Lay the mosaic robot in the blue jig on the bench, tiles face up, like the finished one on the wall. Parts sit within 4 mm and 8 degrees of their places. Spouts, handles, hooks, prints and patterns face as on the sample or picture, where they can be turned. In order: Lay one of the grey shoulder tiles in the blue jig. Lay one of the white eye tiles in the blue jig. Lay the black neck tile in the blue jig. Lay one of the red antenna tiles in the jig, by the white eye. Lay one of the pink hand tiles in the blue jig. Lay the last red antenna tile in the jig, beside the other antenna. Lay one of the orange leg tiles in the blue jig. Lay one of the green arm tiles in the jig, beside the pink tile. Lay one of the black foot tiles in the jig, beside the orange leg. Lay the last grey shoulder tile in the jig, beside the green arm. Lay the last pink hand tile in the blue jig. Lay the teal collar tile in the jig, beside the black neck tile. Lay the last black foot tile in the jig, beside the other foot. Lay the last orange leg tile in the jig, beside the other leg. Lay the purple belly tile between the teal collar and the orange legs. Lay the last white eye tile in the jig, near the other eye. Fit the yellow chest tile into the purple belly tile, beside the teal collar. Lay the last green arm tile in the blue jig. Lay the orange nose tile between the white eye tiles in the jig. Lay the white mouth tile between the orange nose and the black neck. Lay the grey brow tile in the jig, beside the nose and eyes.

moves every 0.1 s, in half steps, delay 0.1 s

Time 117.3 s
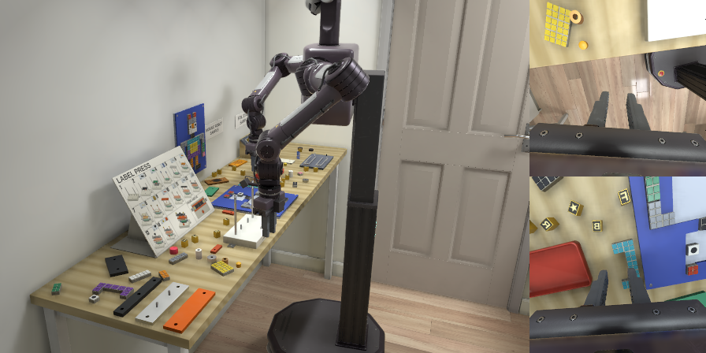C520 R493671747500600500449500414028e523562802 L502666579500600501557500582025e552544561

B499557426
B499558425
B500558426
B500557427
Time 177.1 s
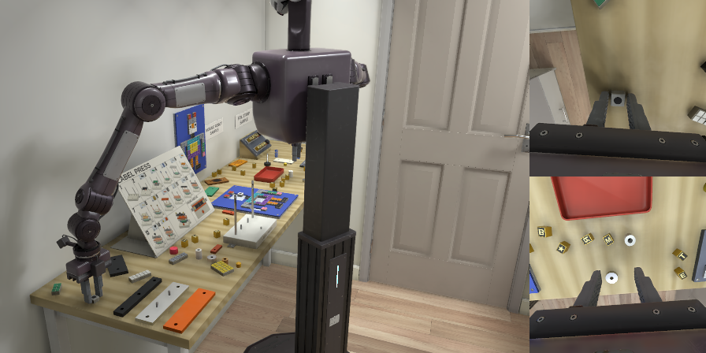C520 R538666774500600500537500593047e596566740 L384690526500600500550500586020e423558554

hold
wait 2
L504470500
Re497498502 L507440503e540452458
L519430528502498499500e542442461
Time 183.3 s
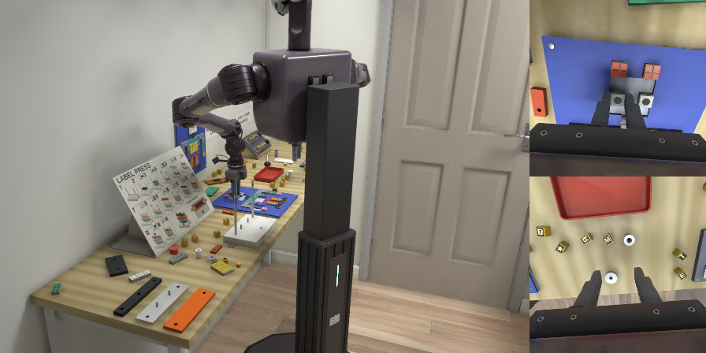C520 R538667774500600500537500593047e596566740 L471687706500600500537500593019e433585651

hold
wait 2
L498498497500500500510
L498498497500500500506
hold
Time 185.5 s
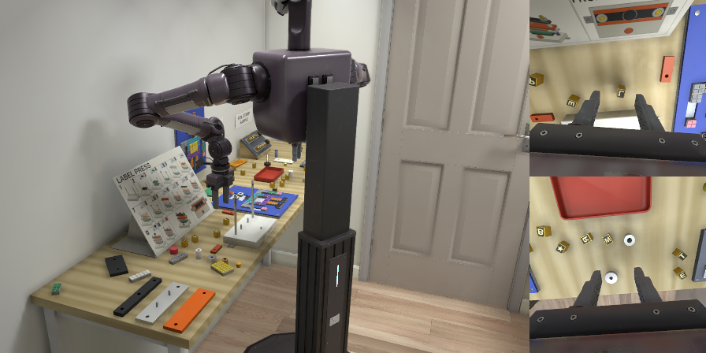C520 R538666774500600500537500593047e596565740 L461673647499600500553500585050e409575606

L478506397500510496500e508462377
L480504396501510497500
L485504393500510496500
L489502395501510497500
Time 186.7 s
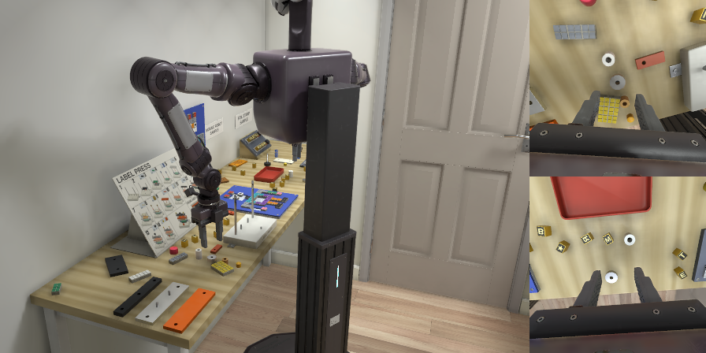C520 R538666774500600500537500593047e596566740 L461676579503600501571498571050e432541546

L541528440499506505500e464554529
L530524464500504504500e475548520
L514512485e491528508
Le496506505
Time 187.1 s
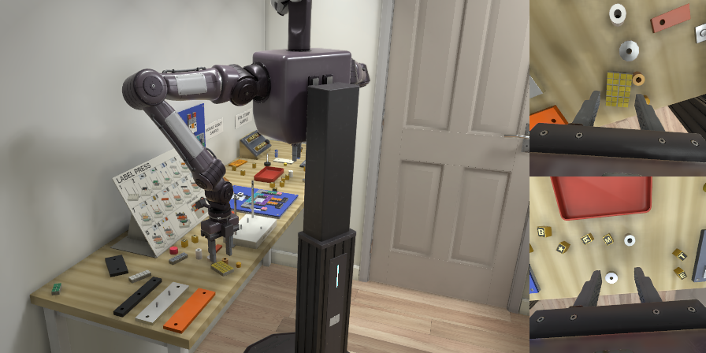C520 R538666774500600500537500593047e596566740 L469681568500600500574500568050e425550552

hold
hold
L502500499
hold
hold
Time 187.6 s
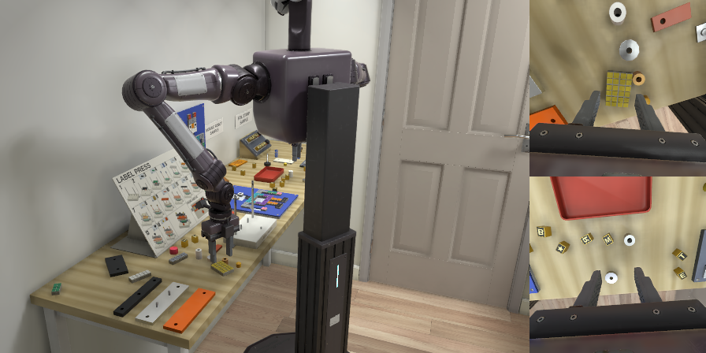C520 R538666774500600500537500593047e596566740 L469681568500600500574500568050e424551552

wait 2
L503500501
L503502501
hold
L502500499
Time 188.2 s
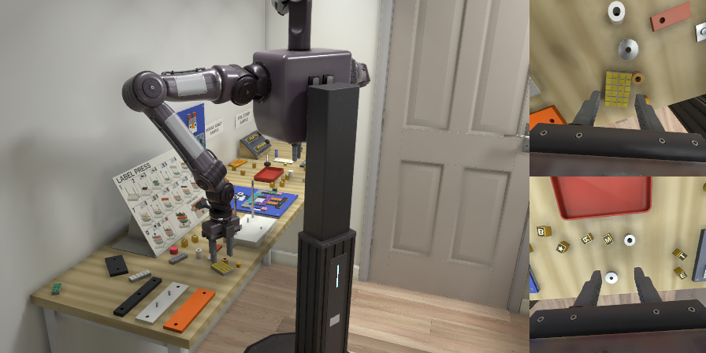C520 R538666774500600500537500593047e596566740 L469681568500600500574500568050e424551553

hold
L502502499
L502512499
L502524499
L502528499
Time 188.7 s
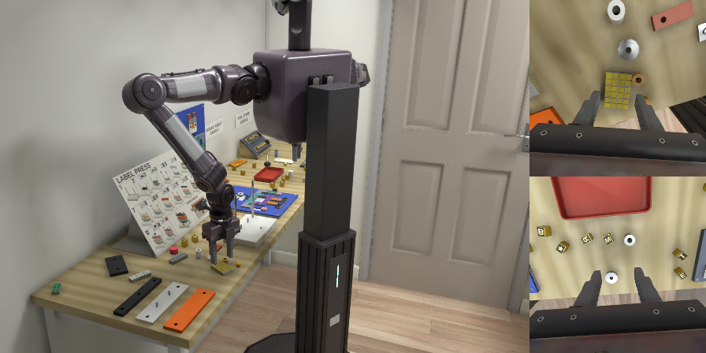C520 R538666774500600500537500593047e596566740 L469683568500600500574500568050e424553553

L499524498
L501518497
L502514499
L502508499
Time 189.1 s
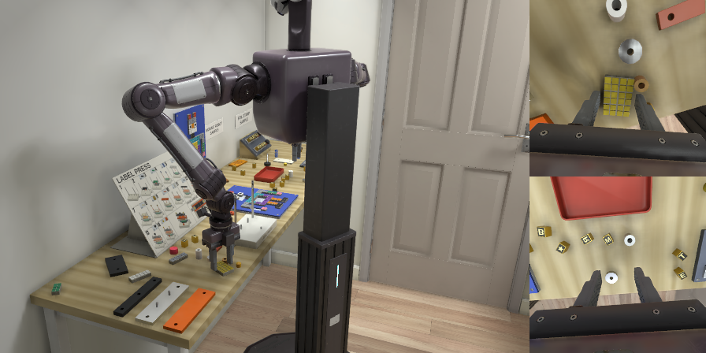C520 R538666774500600500537500593047e596566740 L469688568500600500574500568050e423559554

hold
hold
L502500499500500500483
hold
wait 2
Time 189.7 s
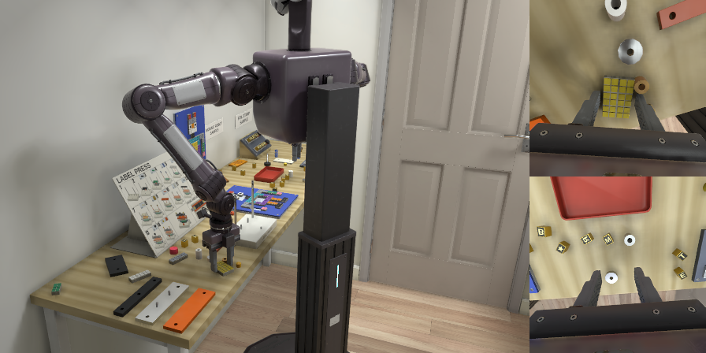C520 R538666774500600500537500593047e596566740 L469689568500600500574500568041e423560555

L502498499
hold
hold
L502500499500500500490
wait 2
L502468499
L497438502
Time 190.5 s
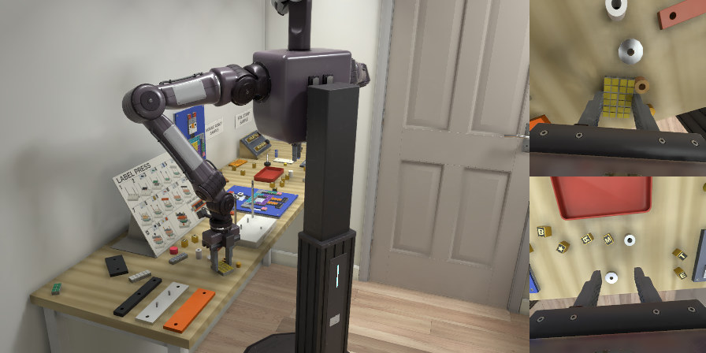C520 R538666774500600500537500593047e596566740 L469689568500600500574500568041e423560554

L476436519502488499500
L453448538502476499500
L442462555501468497500
L443476569501464497500
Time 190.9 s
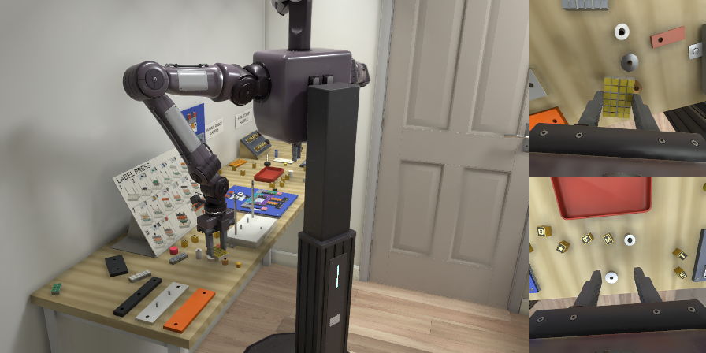C520 R538666774500600500537500593047e596566740 L463677573500600500567499574041e427542551

L452486575501464497500
L463492578499464498500
L477496582497464499500
L487498584497462499500
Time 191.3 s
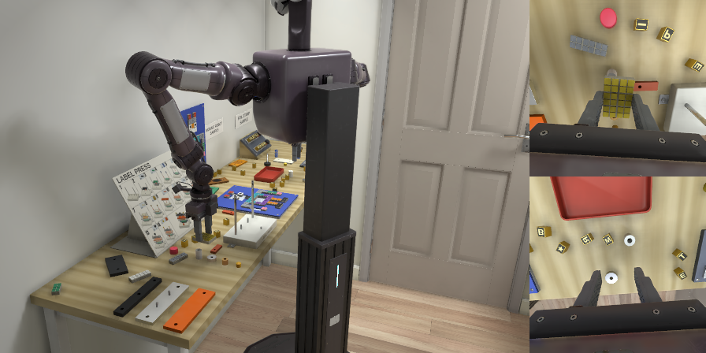C520 R538666774500600500537500593047e596566740 L452673589502600501544498590041e428540550

L498500590499462498500
L505500590500464500500
L514498590498462501500
L521496590498462501500
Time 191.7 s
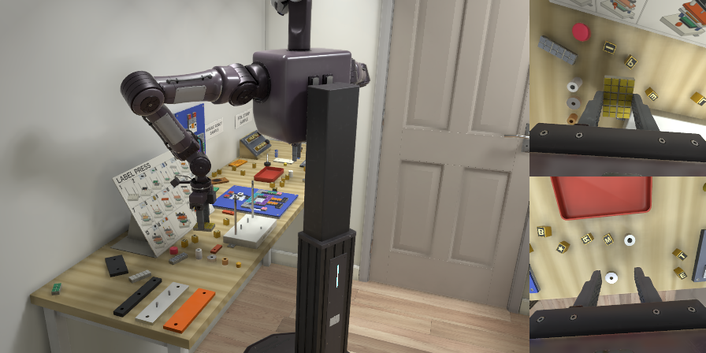C520 R538666774500600500537500593047e596566740 L451673612502600501514499599041e419560559

L528494590498462501500
L533492590498462501500
L536492588498462501500e481582609
L541492588499462503500e487570619
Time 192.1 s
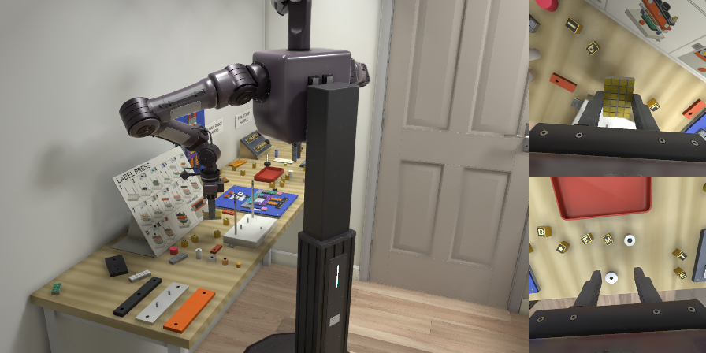C520 R538666774500600500537500593047e596566740 L456672630502600500489500599041e415575573

L544492585499462503500e493550632
L546492584498464501500e495526640
L548492583500464500500e501502642
L549494582500462500500e510488638
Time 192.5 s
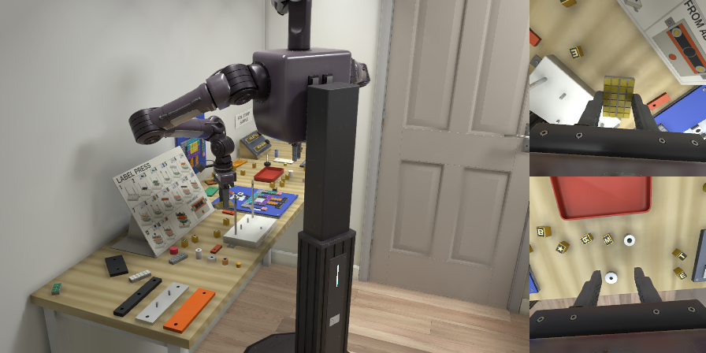C520 R538667774500600500537500593047e596566740 L466670650500600500462500593041e413586601

L549498582500462500500e521480632
L548500581500462500500e530470624
L550504580500462500500e542468617
L552508579500464500500e550468607
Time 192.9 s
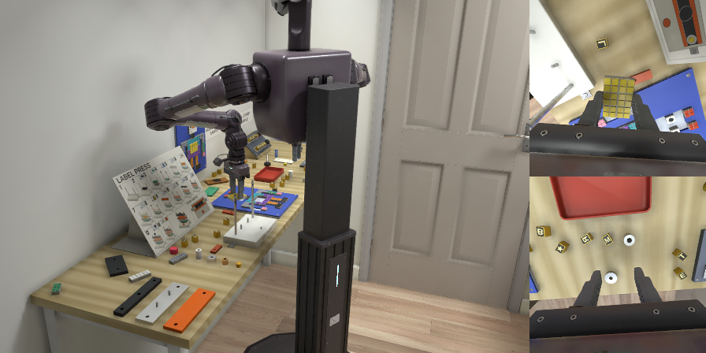C520 R538667774500600500537500593047e596566740 L476670669500600499437500578041e417581631

L550514575502464499500e553470592
L545516571502466499500e554488570
L541518564502470499500
L538518556502474499500
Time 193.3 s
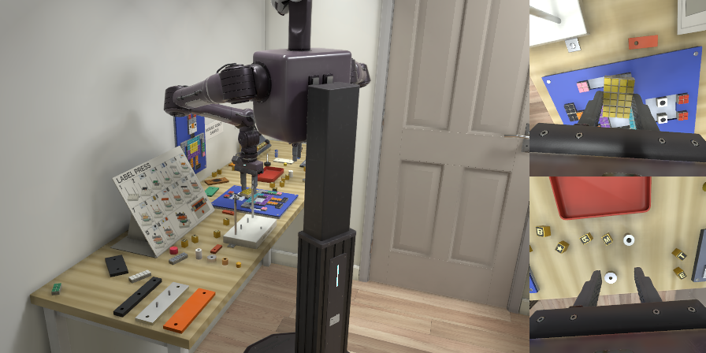C520 R538667774500600500537500593047e596565740 L487673686500600499419500558041e429576651

L531518549500476500500
L526520540500480500500
L520524530502484499500
L514526520502490499500
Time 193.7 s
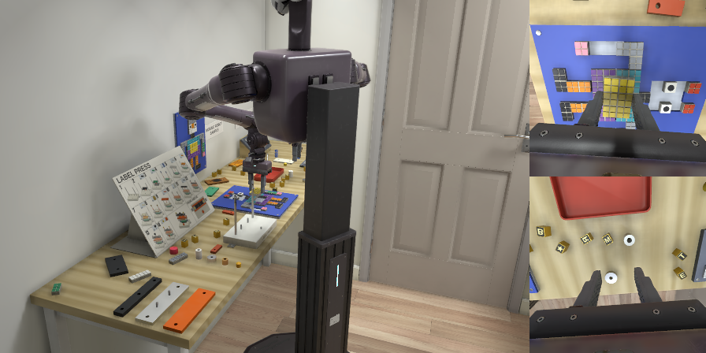C520 R538667774500600500537500593047e596565740 L494678698500600499409501542041e439581658

L506522510501494502500
L504518502
L499510498
L498502497
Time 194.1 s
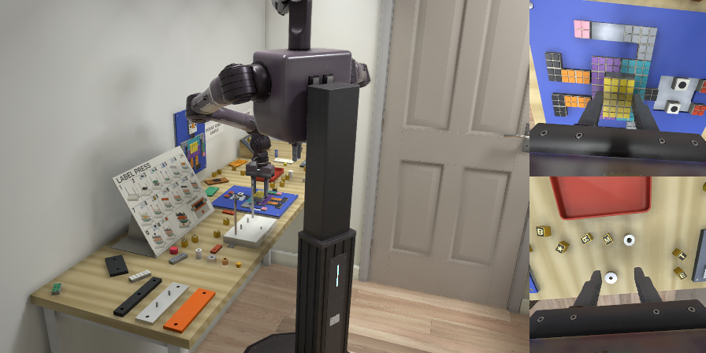C520 R538667774500600500537500593047e596565740 L496683702500600499407500537041e444584660

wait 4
L500498496
hold
L498498497
L498498497
hold
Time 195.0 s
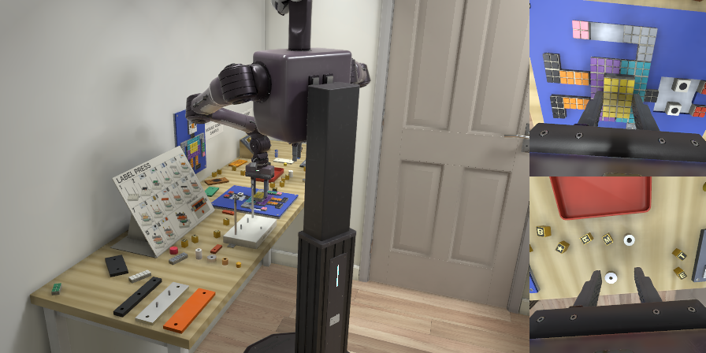C520 R538667774500600500537500593047e596565740 L496683701500600499407500537041e443584659

hold
L500498496502500499500
L500500496
L500504496
L501508497
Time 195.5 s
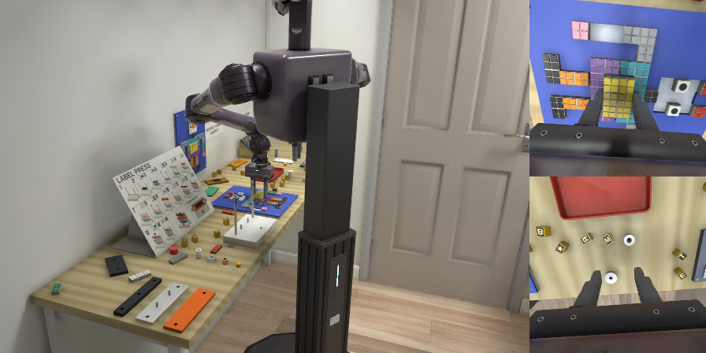C520 R538667774500600500537500593047e596565740 L496684701500600500407500537041e443584659

L501510497
L499510498
hold
hold
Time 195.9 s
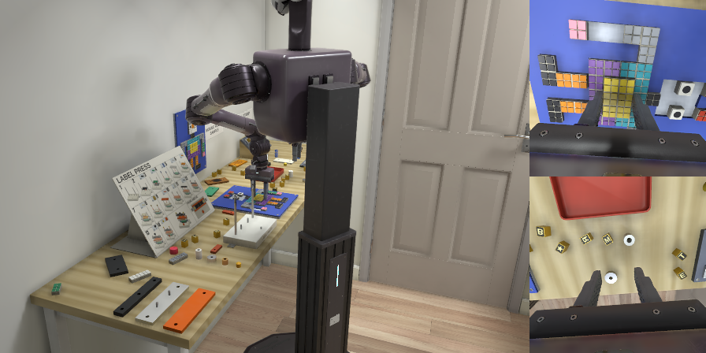C520 R538667774500600500537500593047e596565740 L496686701500600500407500537041e444586659

hold
L501498497500500500510
L501498497500500500506
hold
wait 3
